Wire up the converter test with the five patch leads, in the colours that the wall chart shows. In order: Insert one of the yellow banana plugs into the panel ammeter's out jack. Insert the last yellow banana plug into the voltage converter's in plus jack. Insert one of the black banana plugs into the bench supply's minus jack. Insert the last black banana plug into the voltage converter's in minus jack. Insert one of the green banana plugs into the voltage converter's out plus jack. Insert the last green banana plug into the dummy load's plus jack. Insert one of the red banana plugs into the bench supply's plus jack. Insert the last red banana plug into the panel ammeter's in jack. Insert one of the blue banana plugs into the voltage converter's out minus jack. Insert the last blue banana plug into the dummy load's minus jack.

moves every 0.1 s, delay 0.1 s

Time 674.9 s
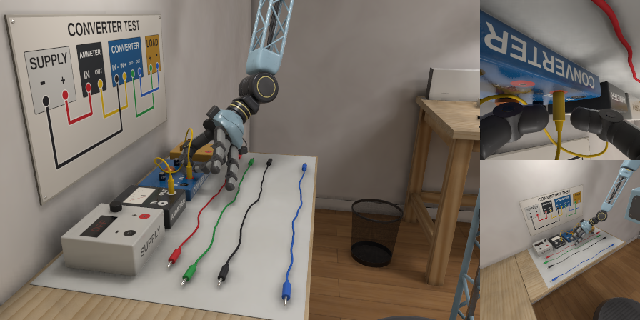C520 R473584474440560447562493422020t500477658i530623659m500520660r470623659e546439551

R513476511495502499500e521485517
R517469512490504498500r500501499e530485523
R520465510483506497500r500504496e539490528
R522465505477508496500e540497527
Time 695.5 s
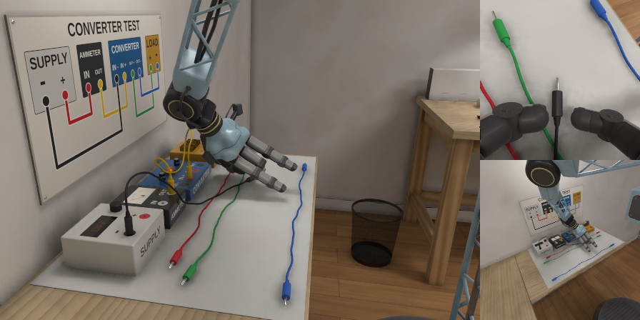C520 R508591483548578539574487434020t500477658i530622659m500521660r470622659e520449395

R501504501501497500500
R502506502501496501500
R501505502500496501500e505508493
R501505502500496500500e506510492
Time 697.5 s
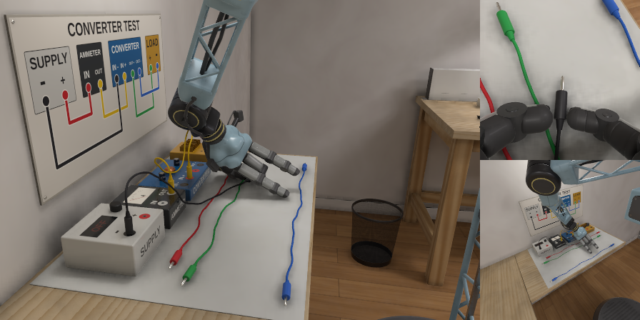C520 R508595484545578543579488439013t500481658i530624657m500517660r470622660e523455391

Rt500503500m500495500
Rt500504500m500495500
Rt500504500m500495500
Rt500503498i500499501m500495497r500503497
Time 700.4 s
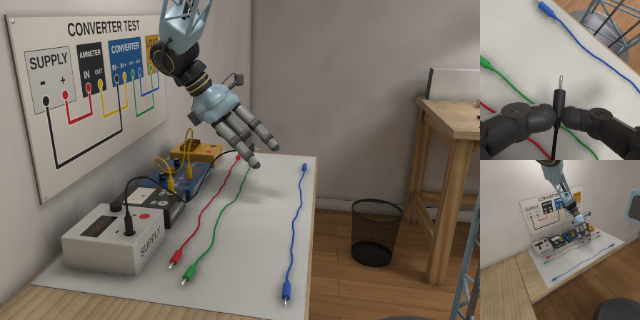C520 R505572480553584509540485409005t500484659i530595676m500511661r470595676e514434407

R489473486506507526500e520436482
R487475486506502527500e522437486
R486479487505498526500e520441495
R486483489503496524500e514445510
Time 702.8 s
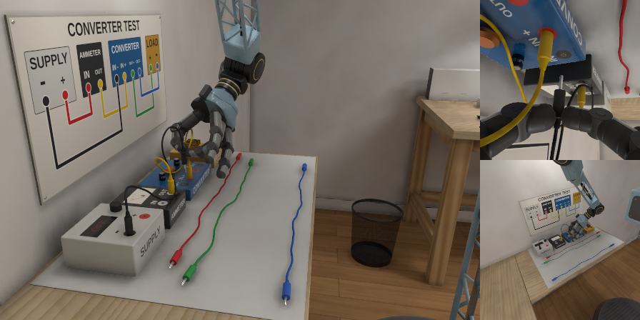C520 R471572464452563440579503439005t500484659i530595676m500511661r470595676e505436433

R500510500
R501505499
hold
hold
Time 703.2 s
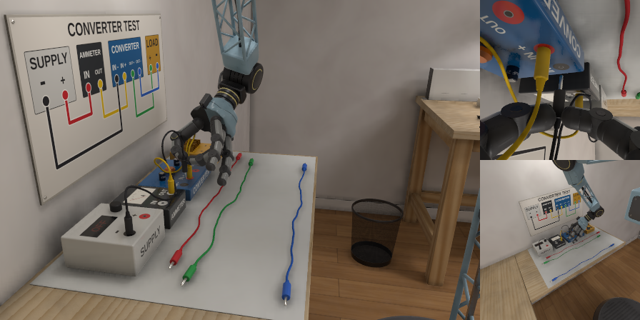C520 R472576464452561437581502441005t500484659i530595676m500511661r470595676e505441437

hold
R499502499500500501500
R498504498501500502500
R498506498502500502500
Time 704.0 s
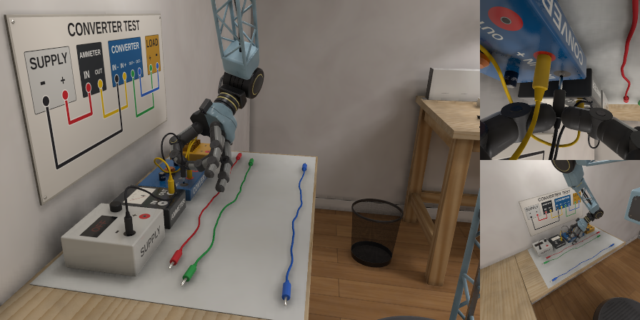C520 R471579463451561438580505441005t500484659i530595676m500511661r470595676e505443437

R501503500
R501502500
R500501500
hold
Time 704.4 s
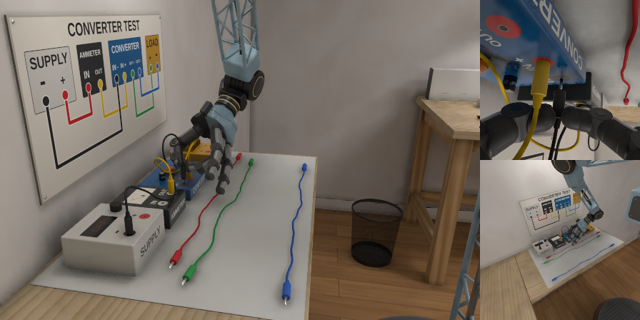C520 R471580463451561438580505441005t500484659i530595676m500511661r470595676e505444437

R500500500
hold
Rt500519487m500472479
R500501500t500520486m500470478e501504497
hold
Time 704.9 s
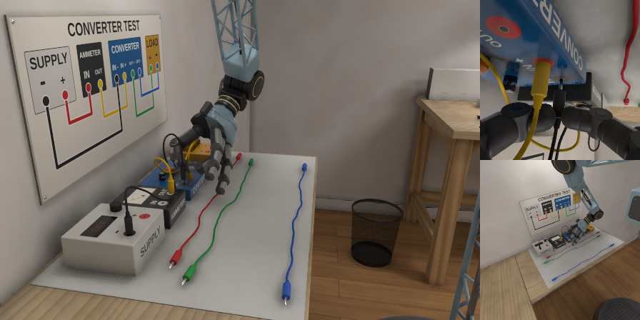C520 R471580463451561438580505441005t500484659i530595676m500511661r470595676e505444437

R500502500
hold
R500502501
R500503500
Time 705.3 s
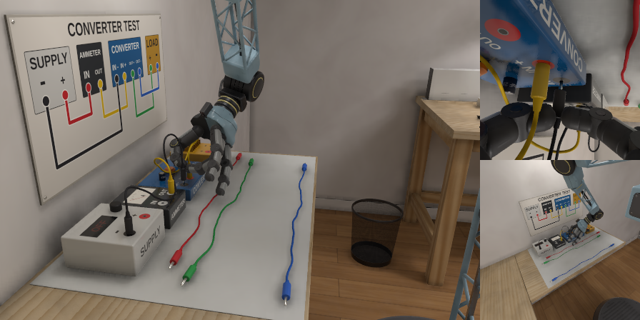C520 R471580463451561438580505441004t500484659i530595676m500511661r470595676e505446436

R500504500
R500504500
R501504500
R501505500
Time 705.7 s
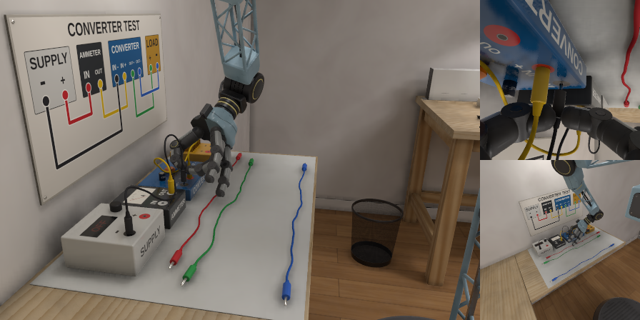C520 R471581463451561438580505441004t500483659i530595676m500511661r470595676e505446436

R500505500
R500505500
R500506500
R500507500
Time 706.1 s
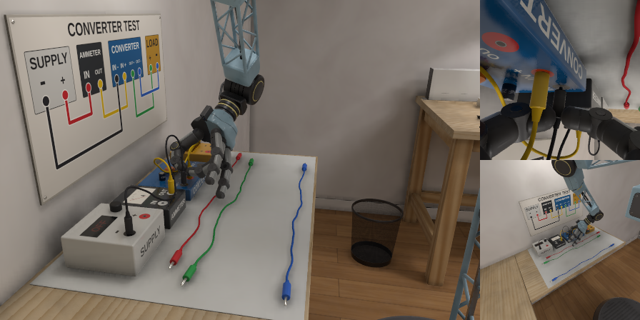C520 R471582463451561438580505441004t500483659i530595676m500511661r470595676e505447437

R500507500
R501506500
hold
hold
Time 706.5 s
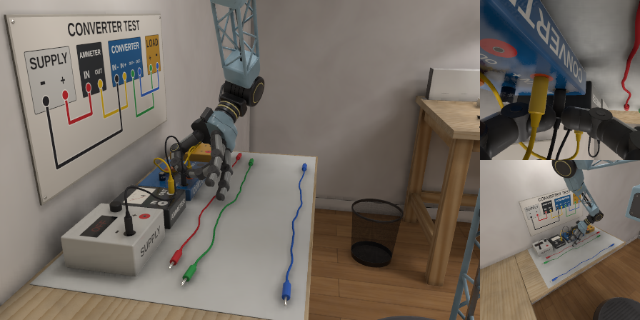C520 R471583463450561438580506441004t500483659i530595676m500511661r470595676e505448437

R500502500
R500500500
R500499500t500515490i500508496m500478485r500507496
Rt500503496i500520489m500495494r500520489
Rt500494500i500522487m500508499r500521487
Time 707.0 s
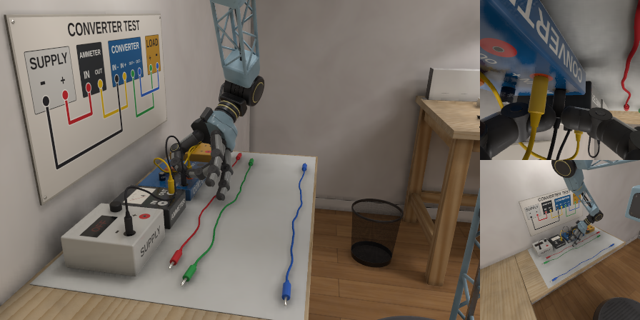C520 R471583463451561438580505441004t500483660i530596675m500511661r470596675e505448437

Rt500493500i500519487m500510499r500520486
Rt500493499i500513490m500511501r500513490
Rt500497499m500505501
Rm500501500
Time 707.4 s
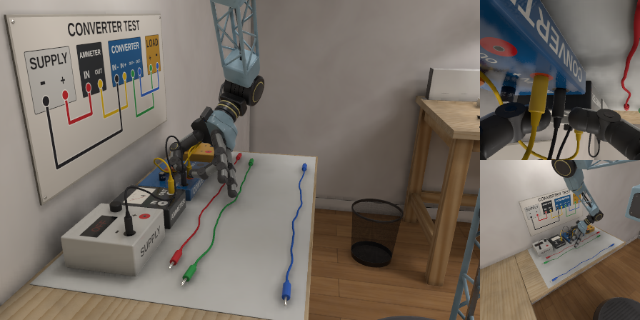C520 R471583463451561438580505441016t500479659i530619661m500518660r470619661e505448437

R501499501
R503493504
R506486508500500499500
R510476512502502496500
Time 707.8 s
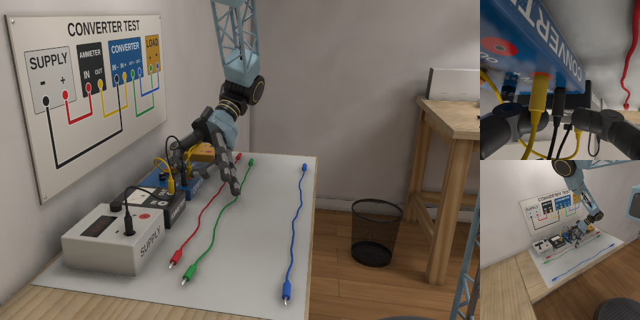C520 R471582464451561438580505441021t500477658i530625657m500521660r470625657e505447437

R513469513505504492500
R515464510510507487500
R517463507513510482500e513447454
R519464498514514480500e521445442
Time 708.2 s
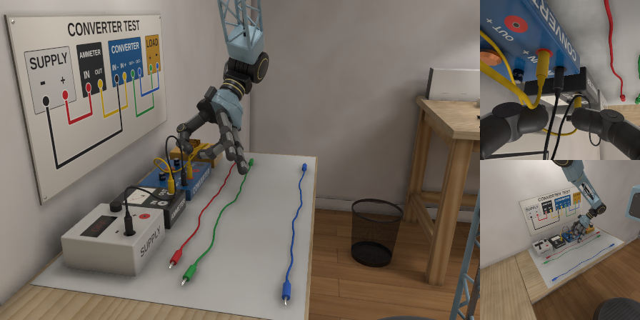C520 R475573468453567443578502438021t500477658i530625657m500521660r470625657e506434432

R521467491513517481500
R523471483512519482500
R523475478511521483500
R524480473509523485500
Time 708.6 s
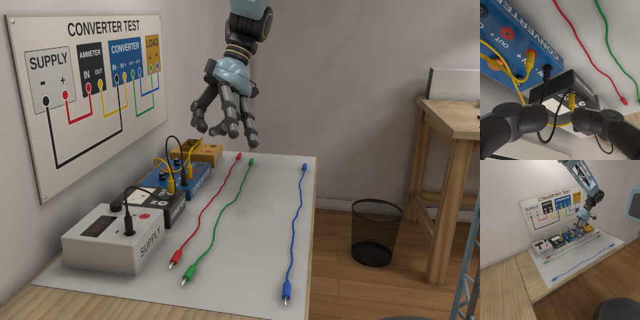C520 R484558466465588468561495421021t500477658i530625657m500521660r470625657e515413410

R524484470507524486500
R523488468505525487500e534462467
R521490467503526488500e531465476
R520493466501527490500
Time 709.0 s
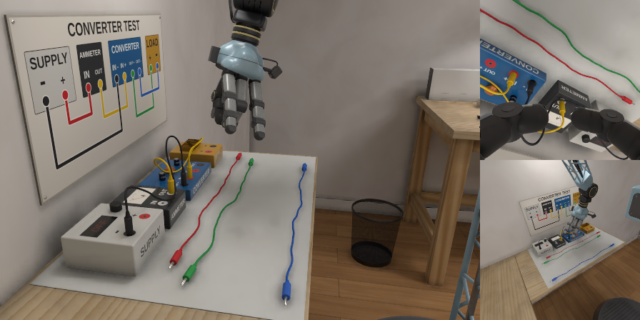C520 R494552456475596486531494405021t500477658i530625657m500521660r470625657e529396394

R519495465498527491500
R518497465496527491500
R516498465495526491500e510475507
R514501464494526491500
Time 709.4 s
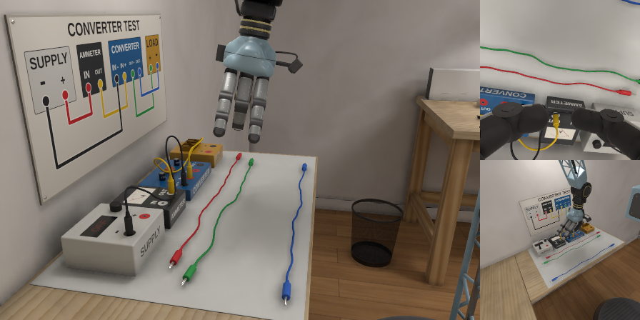C520 R502549442483598492493491401021t500477658i530625657m500521660r470625657e537383391

R512504463493526491500
R509506463492526491500
R508508464491525491500
R506511463490525490500e490503512
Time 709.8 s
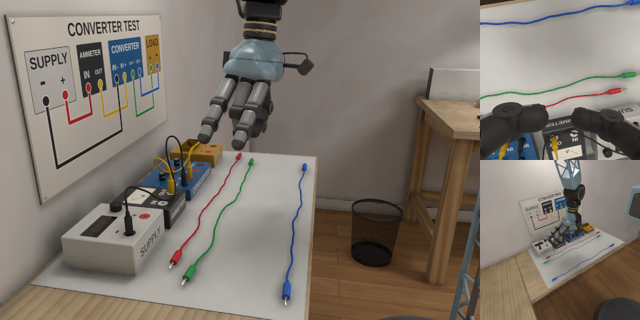C520 R507551427491599488457485411021t500477658i530625657m500521660r470625657e538377395

R504513464489524489500e487508511
R502516465489523488500
R501518467489523486500
R500522469490522484500
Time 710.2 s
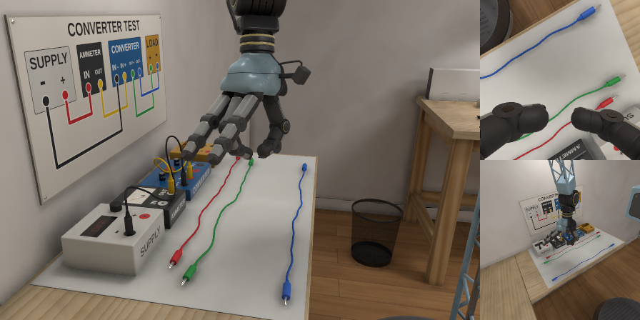C520 R509556412499597476428483433021t500477658i530625657m500521660r470625657e534379400

R498524471491520482500
R497527474494517481500e483539496
R497527477497514480500e489544484
R497527481501510480500e494546477
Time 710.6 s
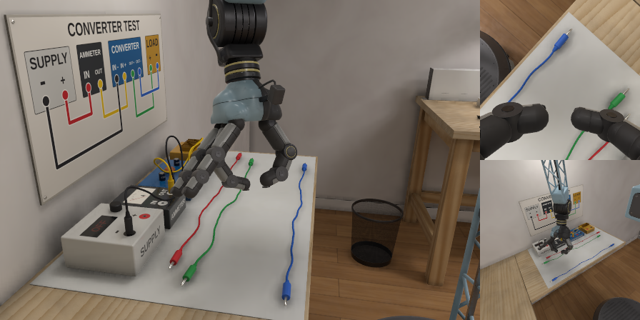C520 R509564401512593465411494455021t500477658i530625657m500521660r470625657e526391402

R497526486505507481500e497544477
R498525491506504485500e498541481
R499524495505502490500e498534487
R500519497503501495500
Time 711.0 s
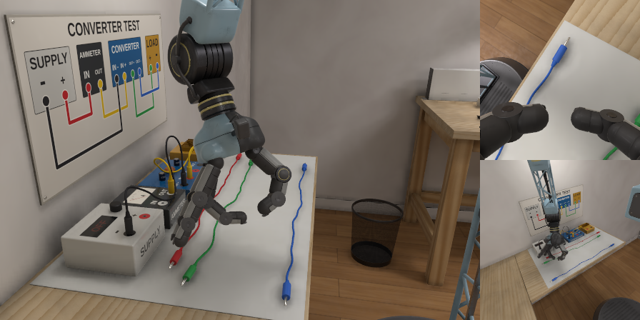C520 R508574394532588465408520467021t500477658i530625657m500521660r470625657e525409393

R499513499
R499507500500501500500
hold
R500500500
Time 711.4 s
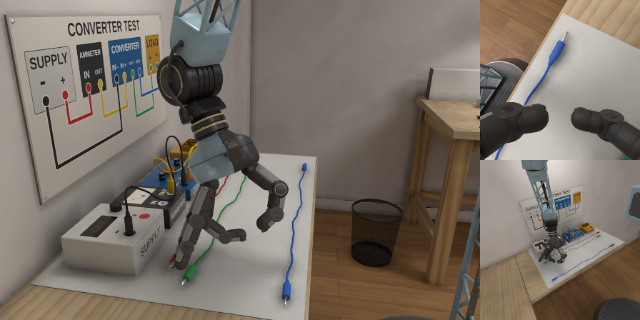C520 R508582393538587468409528469021t500477658i530625657m500521660r470625657e524416391

hold
hold
R500504500
R500507500
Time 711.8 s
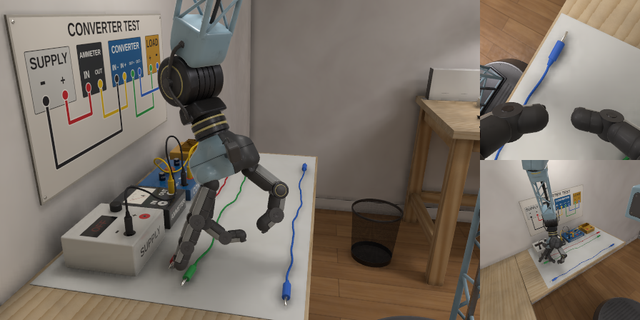C520 R508582393537587468409528470021t500477658i530625657m500521660r470625657e524416391

R500509500
R501506500
R505504500
R509502499
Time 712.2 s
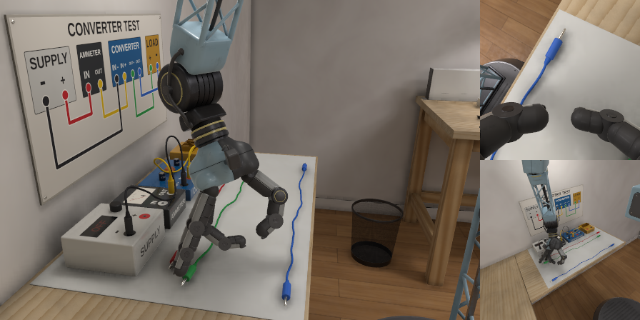C520 R508585392537587468409528470021t500477658i530625657m500521660r470625657e523419391

R518501497
R525500496
R531500496
R531499497
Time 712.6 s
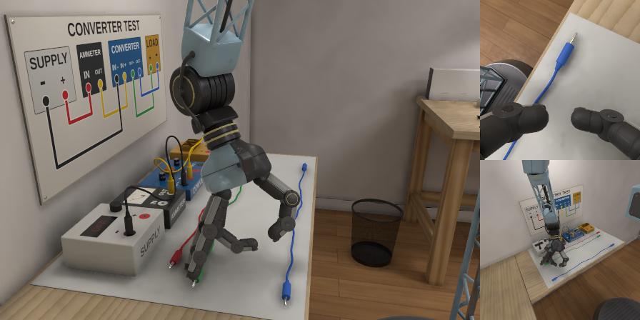C520 R514585391537587467409528470021t500477658i530625657m500521660r470625657e524418390

R530499498
R529499499
R523500500
R515499500
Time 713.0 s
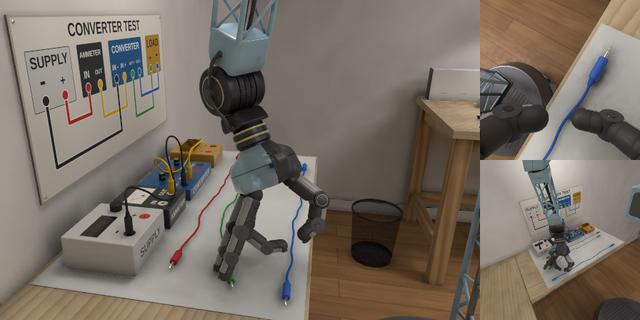C520 R525585390537587467409527470021t500477658i530625657m500521660r470625657e526415389

R504495500
R497491500500501501500
R488489501500505504500
R481489502499508508500
